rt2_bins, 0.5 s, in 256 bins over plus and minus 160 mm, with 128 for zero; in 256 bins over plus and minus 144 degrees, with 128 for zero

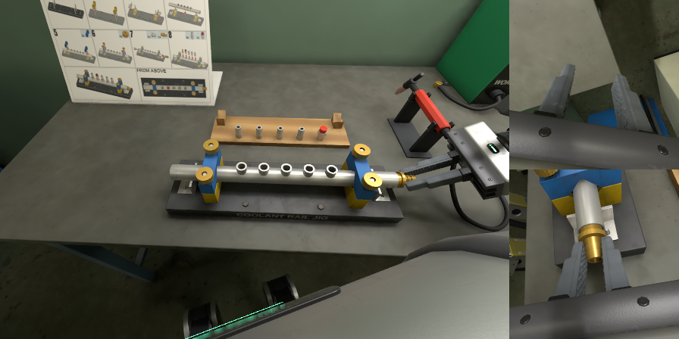R 228 -357 66, 27 74 -62, 94 -34 0, 17. L 361 331 218, 8 6 -99, -57 82 1, 41. Base. Head -17 54. Camera 110 -22 381, 57 -18 -80, -30 -95 0

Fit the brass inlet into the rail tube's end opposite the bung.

0 129 130 128 128 128 128 255 128 128 128 128 128 128 160 128 128 128 128 128
